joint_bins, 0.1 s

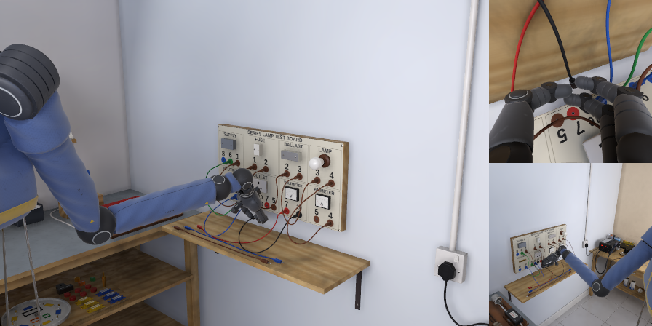R joints 33 -10 45 84 0 -71 -99, 962 -499 904, 66 2 -75, 44 80 41, 0, tips 0 -9 160, 15 16 163, -15 -1 158. Torso joints 887. Base. Camera -832 -1059 1577, 92 31 -24, 32 -95 -1

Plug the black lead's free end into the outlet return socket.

122 135 111 129 138 128 129 0 128 128 128 128 128 128 128 128 128 127 128 128 128
